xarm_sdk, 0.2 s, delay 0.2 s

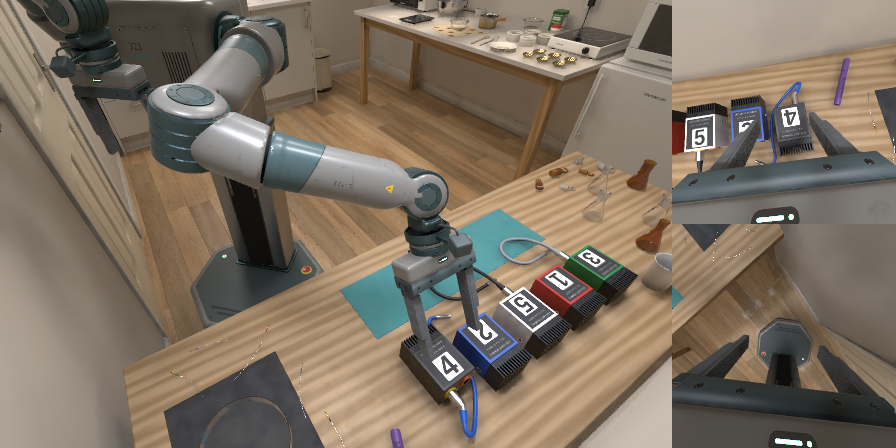R 357 62 307, 0 0 -100, 0 -100 0, 128. L 532 716 117, 34 34 -88, 70 -72 -1, 92. Camera 889 624 672, -72 -20 -67, -24 97 -4
right.set_servo_cartesian([357.4, 61.6, 306.8, 179.9, 0.1, -0.1])
right.set_gripper_position(850)
left.set_servo_cartesian([531.7, 716.0, 117.3, -179.3, -28.4, 43.8])
left.set_gripper_position(611)

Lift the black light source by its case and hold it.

right.set_servo_cartesian([356.9, 61.9, 306.9, 180.0, 0.1, -0.1])
left.set_servo_cartesian([546.6, 711.8, 108.9, -180.2, -30.3, 46.1])
